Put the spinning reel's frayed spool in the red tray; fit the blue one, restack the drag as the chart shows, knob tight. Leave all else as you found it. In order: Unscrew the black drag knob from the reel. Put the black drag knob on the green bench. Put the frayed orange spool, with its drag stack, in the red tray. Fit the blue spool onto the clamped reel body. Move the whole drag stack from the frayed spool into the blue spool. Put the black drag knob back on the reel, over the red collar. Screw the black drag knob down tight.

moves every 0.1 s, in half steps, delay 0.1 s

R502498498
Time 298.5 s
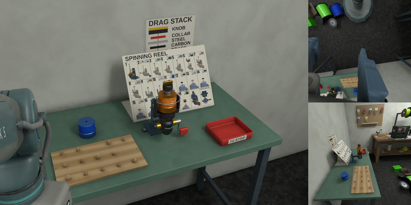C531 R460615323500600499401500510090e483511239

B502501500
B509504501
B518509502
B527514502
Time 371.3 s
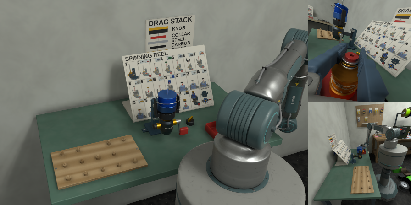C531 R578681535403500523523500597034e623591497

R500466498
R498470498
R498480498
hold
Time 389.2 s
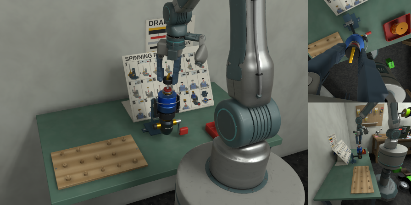C531 R522636513500600500596500472037e551513443

R502516498
R502520498
R502514498
R502510498500500500500
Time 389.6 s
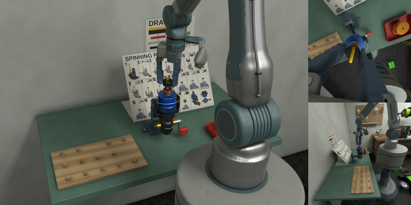C531 R522640513500600500596500472037e550514445

R502508498
R502506498
R502504498
hold
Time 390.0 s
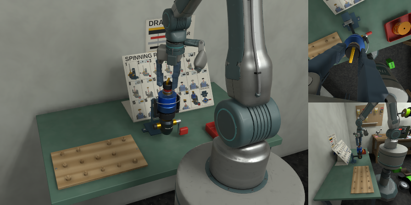C531 R522642513500600500596500472037e550514446

hold
R498502492500546500500
R495500485500592500500
R490502484500618502500
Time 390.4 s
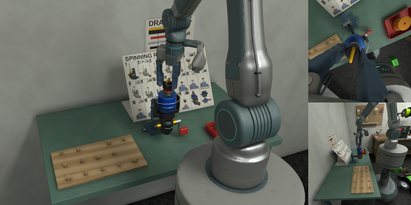C531 R521642511501600501584500445037e550514445

R487502487498618502500
R485500489498618502500
R484502493499620504500
R483502496501620504500
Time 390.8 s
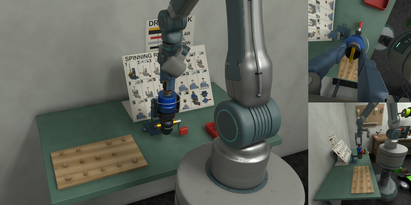C531 R518642509501600500517500401037e549514445

R484500500501620504500
R484500504501620504500
R485500507501620504500
R488500509501618504500
